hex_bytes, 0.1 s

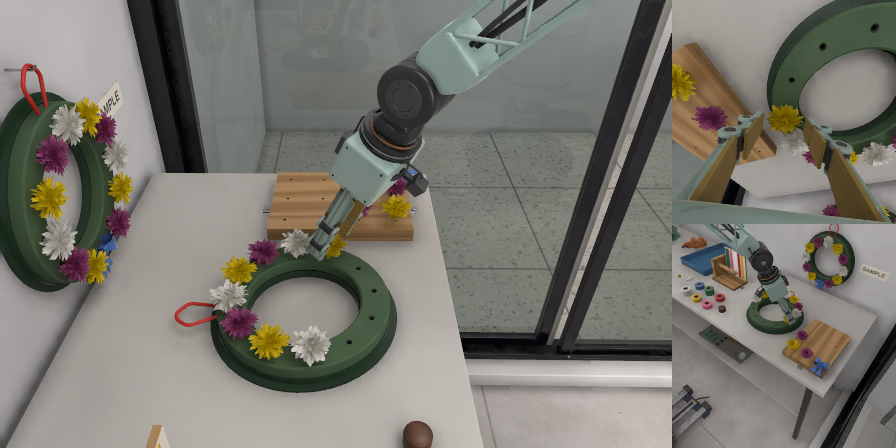R -10 597 754, -35 91 23, -56 0 -83, 69. Base. Camera 655, 0 61 80, 100 1 0

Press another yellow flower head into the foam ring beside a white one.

7BD8007B08008008009AF800800800
